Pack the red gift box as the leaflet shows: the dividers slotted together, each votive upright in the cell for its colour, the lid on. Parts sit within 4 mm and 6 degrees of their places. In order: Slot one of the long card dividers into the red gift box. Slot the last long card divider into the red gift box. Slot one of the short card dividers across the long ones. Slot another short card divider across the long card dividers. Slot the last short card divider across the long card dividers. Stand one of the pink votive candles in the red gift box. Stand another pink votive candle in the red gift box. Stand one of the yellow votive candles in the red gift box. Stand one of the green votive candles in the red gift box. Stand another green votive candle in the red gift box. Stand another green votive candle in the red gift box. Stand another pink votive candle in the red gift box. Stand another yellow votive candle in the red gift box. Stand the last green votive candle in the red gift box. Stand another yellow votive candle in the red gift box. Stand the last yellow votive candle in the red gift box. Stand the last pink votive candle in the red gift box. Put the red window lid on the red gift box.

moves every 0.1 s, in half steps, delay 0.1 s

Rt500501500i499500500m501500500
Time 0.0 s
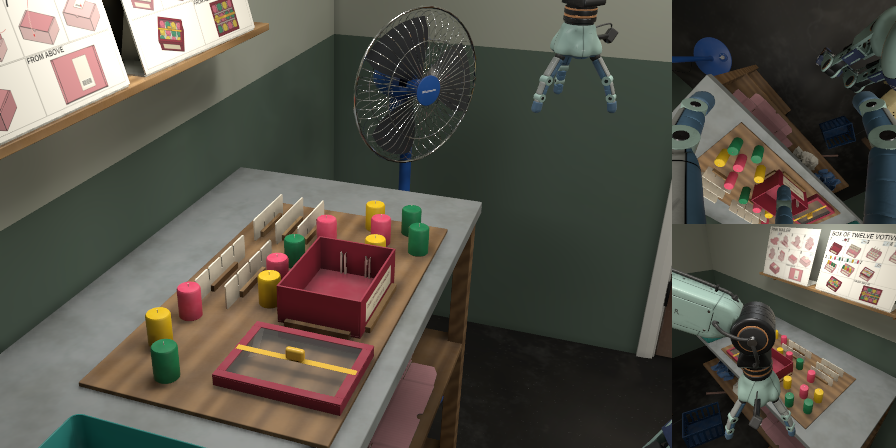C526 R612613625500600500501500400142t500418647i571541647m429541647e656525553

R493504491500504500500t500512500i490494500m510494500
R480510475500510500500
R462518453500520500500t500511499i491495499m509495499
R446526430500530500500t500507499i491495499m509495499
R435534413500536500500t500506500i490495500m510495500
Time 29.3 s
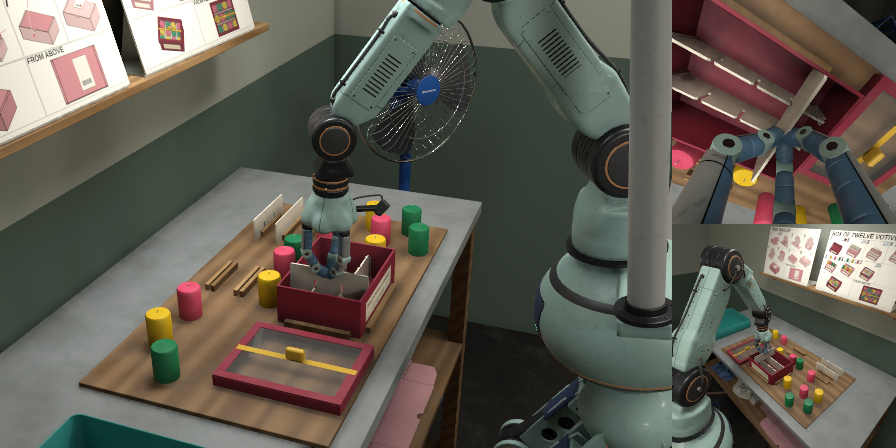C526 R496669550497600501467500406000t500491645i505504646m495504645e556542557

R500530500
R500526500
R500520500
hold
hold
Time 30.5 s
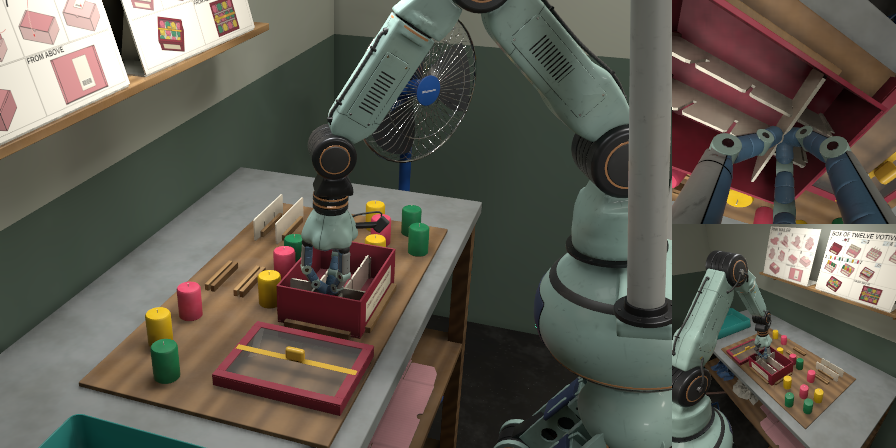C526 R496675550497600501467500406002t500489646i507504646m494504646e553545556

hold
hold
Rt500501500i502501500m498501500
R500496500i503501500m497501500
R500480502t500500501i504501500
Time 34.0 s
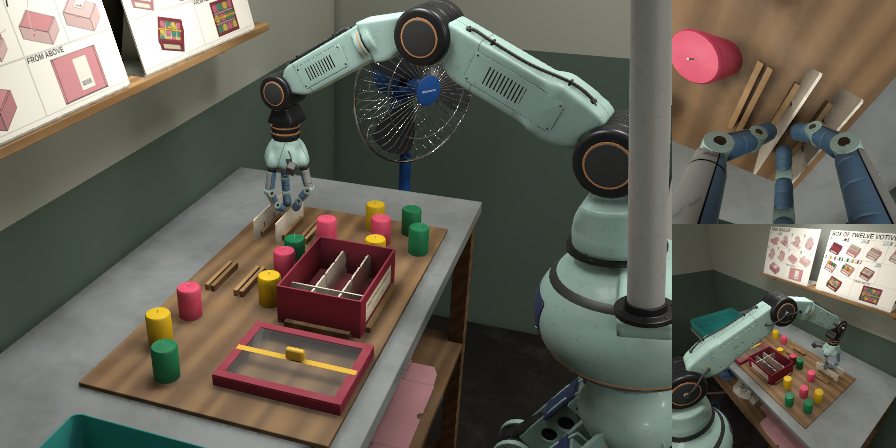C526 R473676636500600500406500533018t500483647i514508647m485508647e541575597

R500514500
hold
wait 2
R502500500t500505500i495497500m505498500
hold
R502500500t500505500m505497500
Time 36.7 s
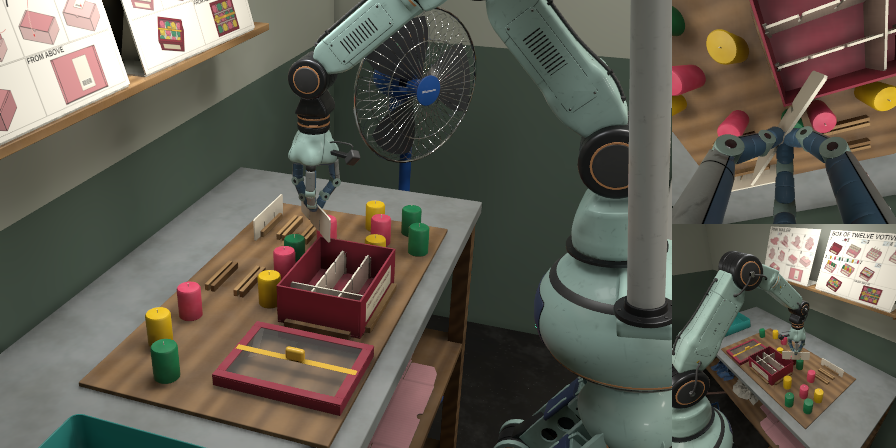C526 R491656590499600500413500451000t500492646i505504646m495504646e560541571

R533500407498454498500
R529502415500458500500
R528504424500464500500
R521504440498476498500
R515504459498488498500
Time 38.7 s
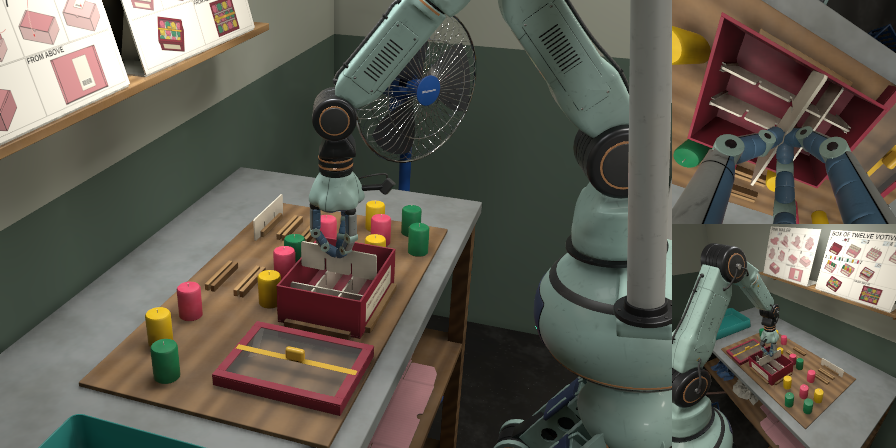C526 R500664562502600501466501406000t500492646i505504646m495504646e560539562

R500512500
R500516500
R500522500
R500526500
R500530500
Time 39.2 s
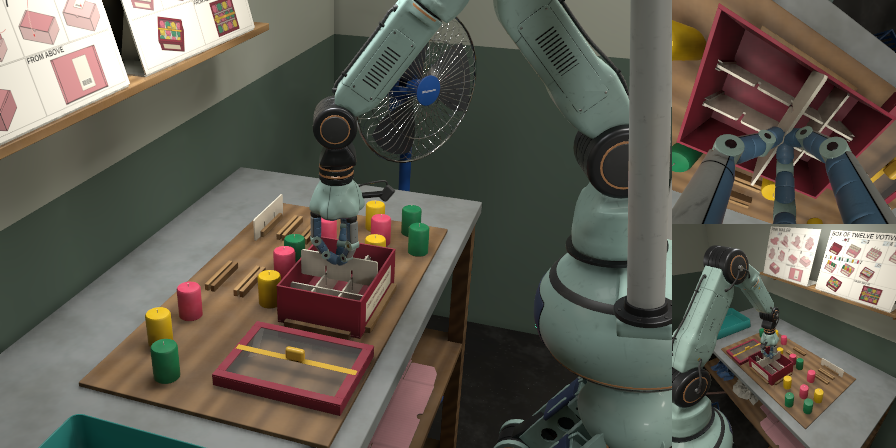C526 R501668562502600501467501406000t500492646i505504646m495504646e557541562

R498532500
R500526500
R500518500
R500510500500498502500
hold
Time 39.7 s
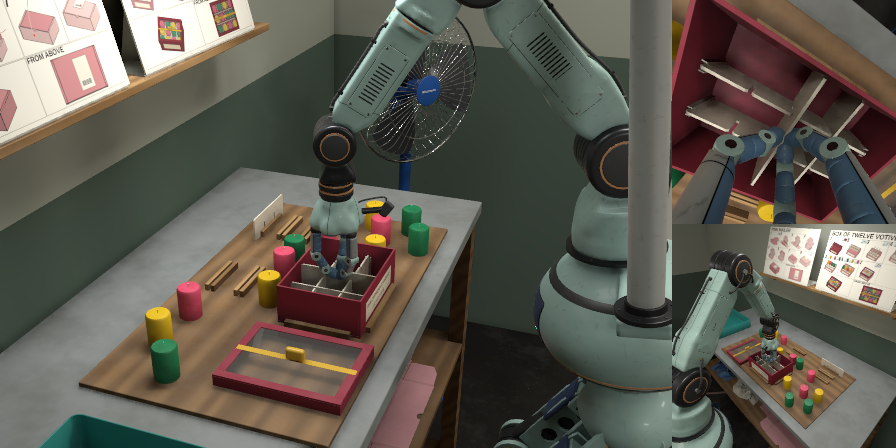C526 R501675562502600501467501406000t500492646i505504646m495504646e554544562

R500500500500500500500
hold
hold
Rt500520487i476485479m524485480
Rt500507496i491494494m509494494
Rt500499500i501500500m499500500
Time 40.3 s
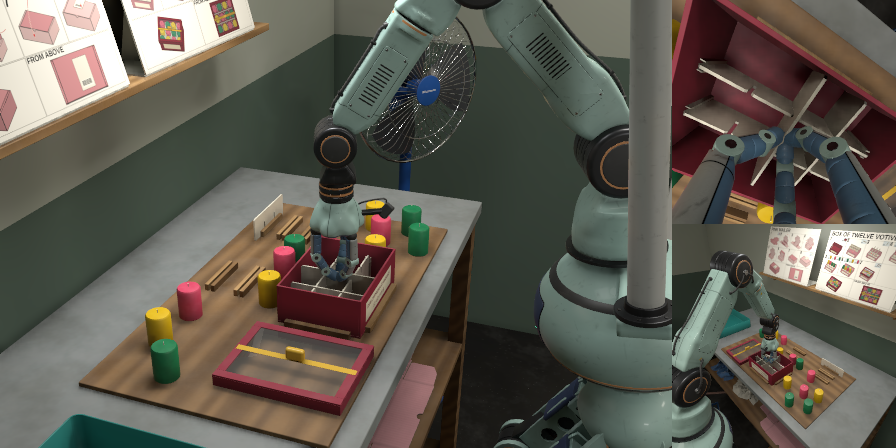C526 R500675562502600501467501406000t500491646i505504646m495504646e553544562

Rt500497500i503502500m497502500
Rt500496500i504502500m496502500
hold
Ri502501500m498501500
Ri502501500m498501500
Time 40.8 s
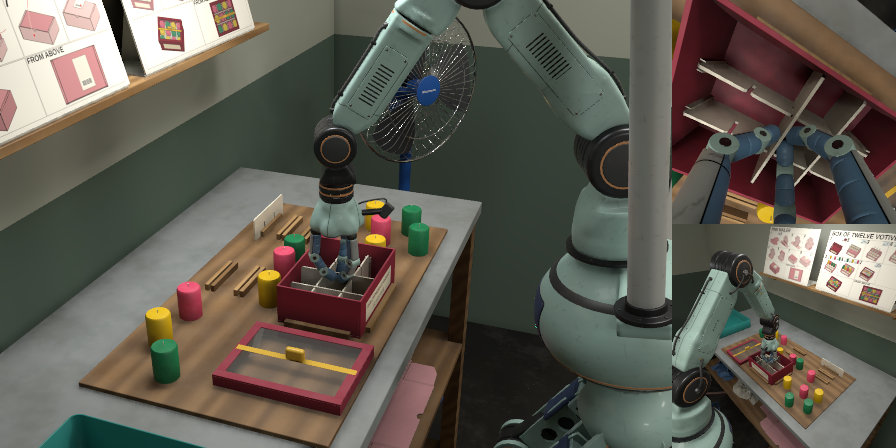C526 R500675562502600501467501406008t500486646i509507646m491507646e553544562

R500498500i502501500m498501500
R500480500i502500500m498500500
R498460504500504500500i502500500
R488448527500518500500
R474450552500534500500m499500500
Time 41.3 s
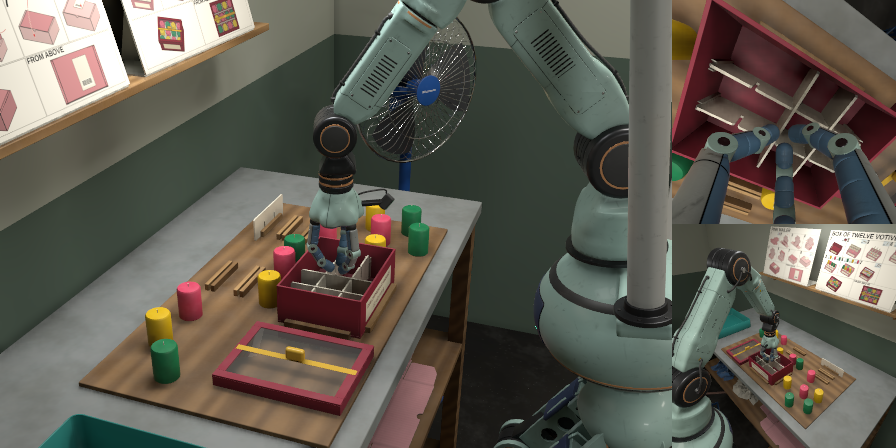C526 R499668564501600501462501408012t500486646i512507646m489507646e557541563

R462468573500546500500
R457490586500552500500
R455500590500554500500
R455500592500554500500
R455500592502552502500
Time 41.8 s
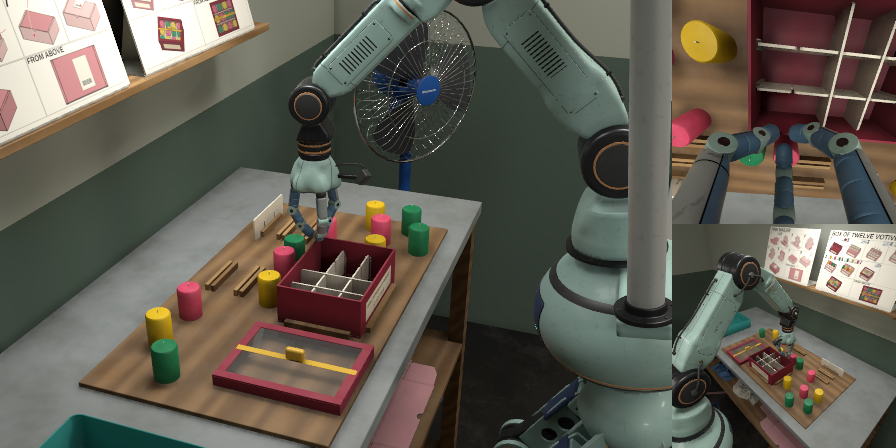C526 R488664587502600499424501436012t500486646i512507646m488507646e553546572

R455500592502552502500
R453500592502554502500
R453502592502554500500
R455502592502552500500
R455502592502552502500
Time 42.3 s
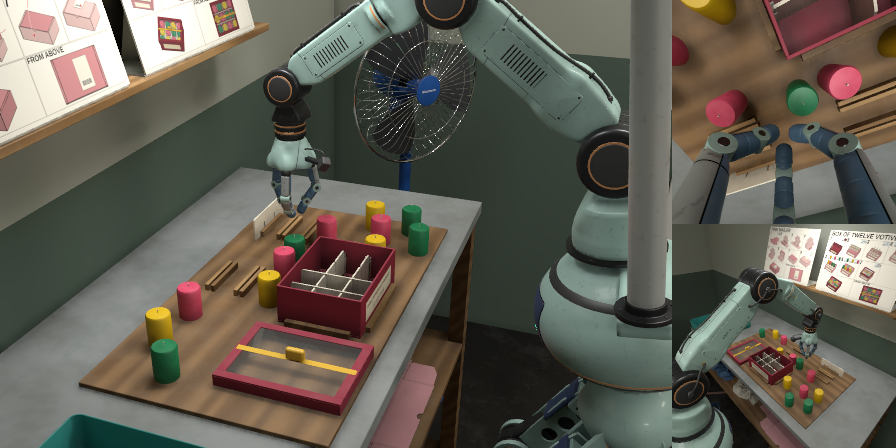C526 R475664612501600499402501480012t500486646i512507646m488507646e545559584

R455502592502552502500
R455504592502554502500
R456512584502550502500
R460520577502544502500
R470524558502530502500
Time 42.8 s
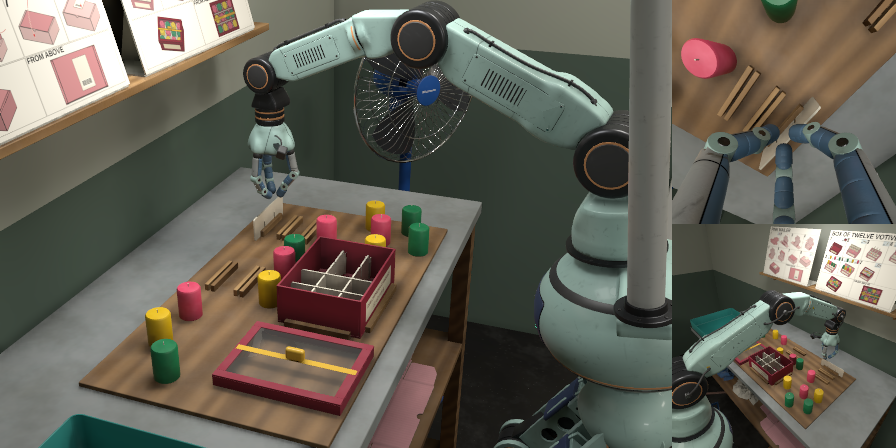C526 R464666635501600499404501527012t500486646i512507646m488507646e538580596

R481522540502516502500
R489512519
hold
R498500500
R498500500500500500500
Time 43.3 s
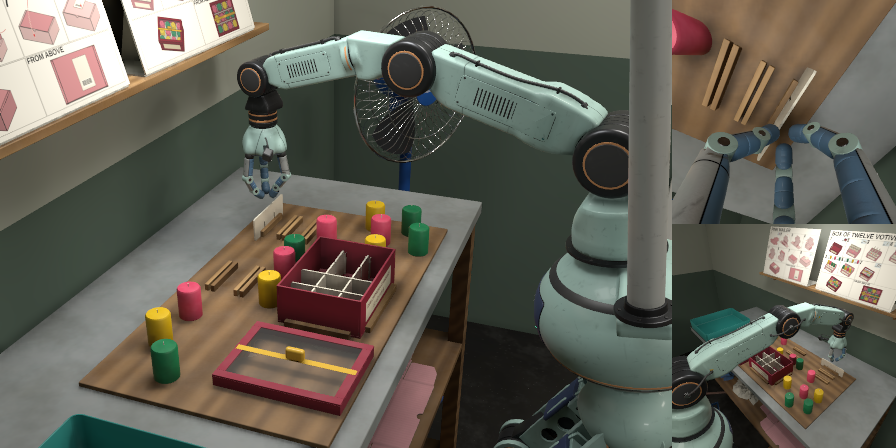C526 R461669640500600500406500534012t500486646i512507646m488507646e536589599

hold
R500500500
R500502500t500497500i502501500m497501500
R502510500
R502522500
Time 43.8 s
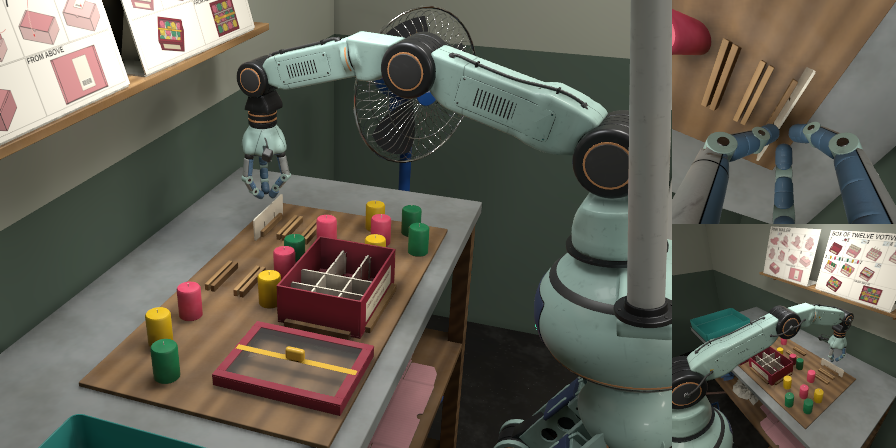C526 R461670640500600500406500534016t500484646i513508646m486508646e536590599

R500528500
R500532500
R500528500
R500524500
R500514500
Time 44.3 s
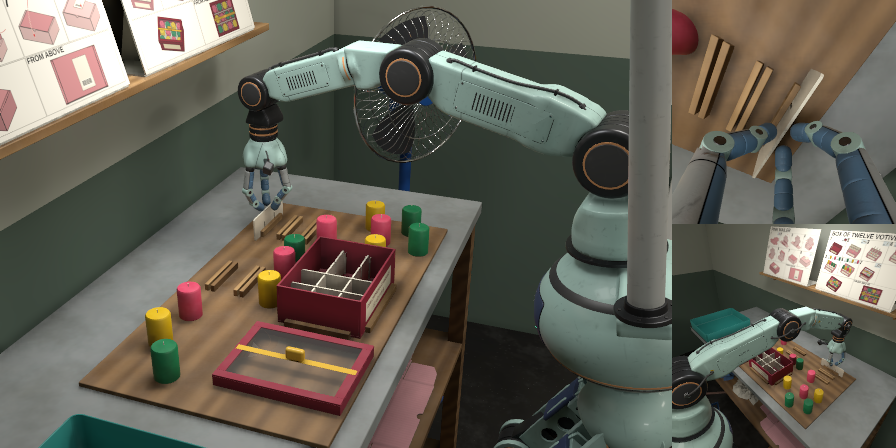C526 R461678641500600500406500534018t500483646i514508646m485508646e535593600

hold
hold
R502498500t500505500i496498500m503499500
R502500500
R502500500t500505500m503499500
Rt500505500i496498500m503498500
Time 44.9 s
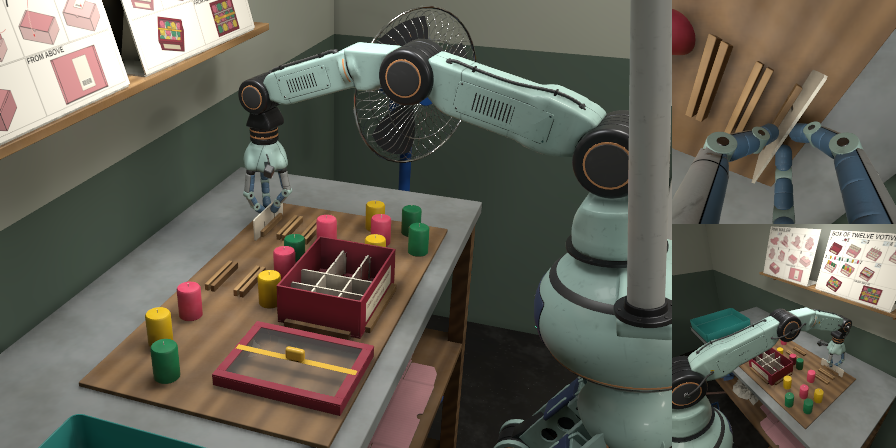C526 R462678640500600500406500534011t500487647i511507646m487507646e535593600

Rt500505500i496498500m503498500
Rt500505500i496497500m503498500
Rt500499500i501500500m504498500
R502498500t500499499m504497500
R502482500m505497500
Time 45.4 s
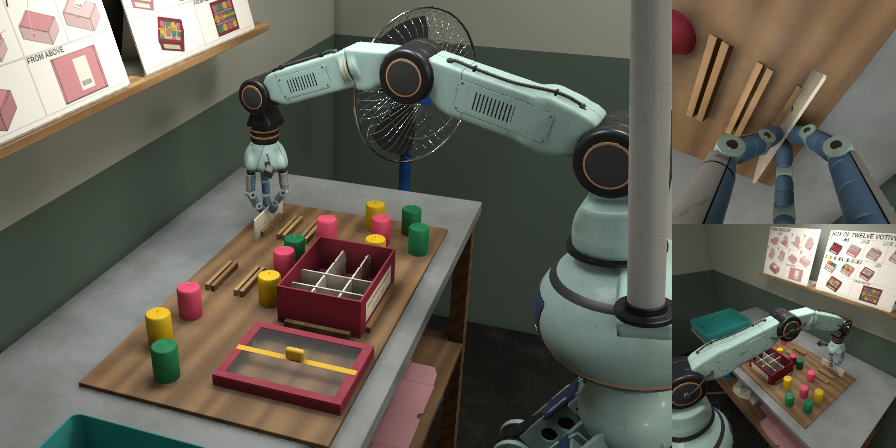C526 R462678640500600500406500534007t500489648i509506647m490506647e535592600

R500460498t500502499i499499499m501499499
R502436496500498500500t500513494i486491492m513492492
R507420487500492500500t500523487i474485481m524486480
R522422468500478500500t500528481i468481472m531481471
R536434447500462500500i472482474m529481472
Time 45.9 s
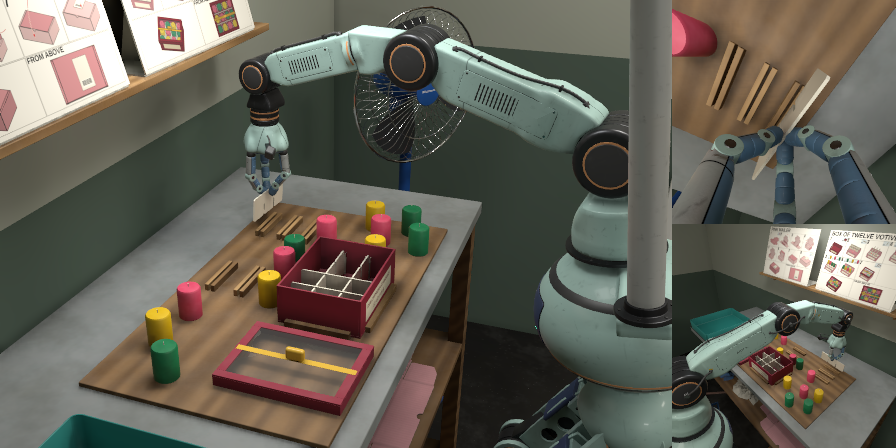C526 R462666639500600500405500531000t500491646i506505645m494505646e537584598

R547458428500454500500i471481473
R554484416498452498500
R557496411498450498500
R557498411500450498500m529482472
R557498413500452498500
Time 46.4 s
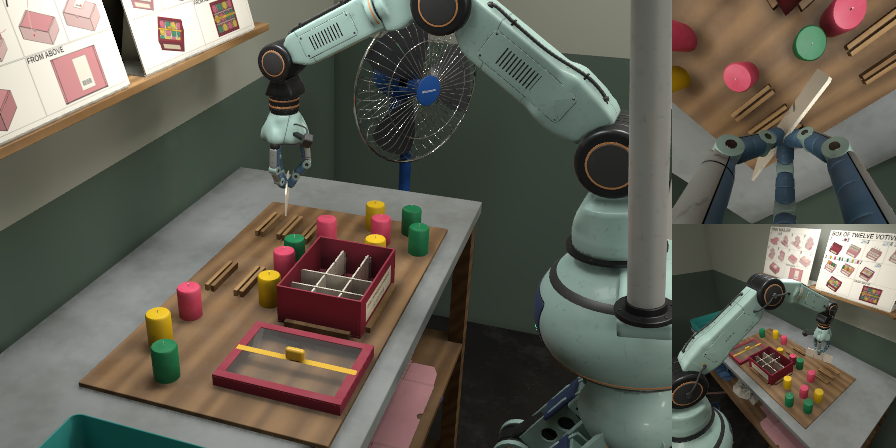C526 R476656618499600500401499486000t500492646i505505645m495505645e550554584

R557500411498452498500
R557500411498452498500
R557500411498452498500
R556500415498452498500
R554502418500454498500
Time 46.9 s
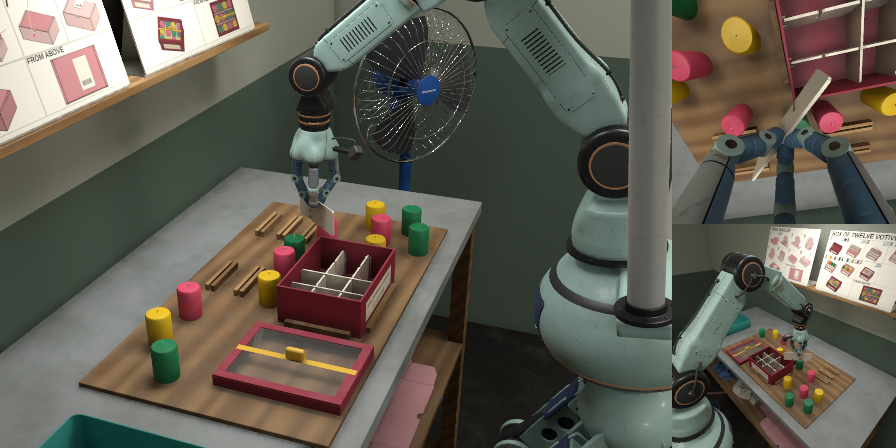C526 R492656594500600500417500444000t500492646i505505645m495505645e560540572

R548502424500458500500
R545504430498462500500
R536504447498476498500
R523504462500488498500
R511502481
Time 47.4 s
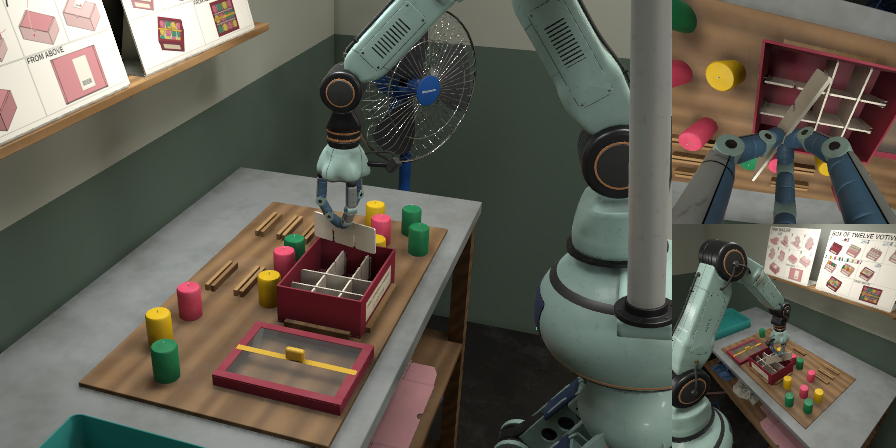C526 R504657576500600500439500420000t500492646i505505645m495505645e567535566

R504500494
R500500500498500500500
hold
hold
R500508500506500504500
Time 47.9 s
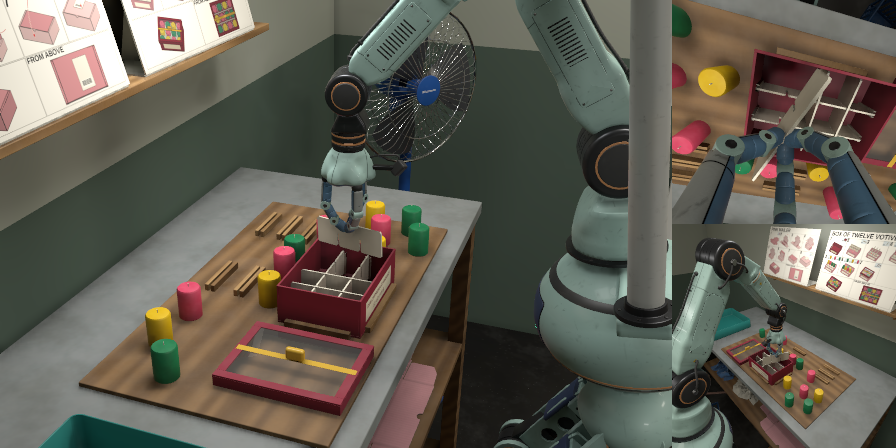C526 R505657574500600500441500420000t500492646i505505645m495505645e568534566

R498518498511498509500
R500520498507494508500
R500518498502488502500
R500516500500476500500
R500514500500466500500
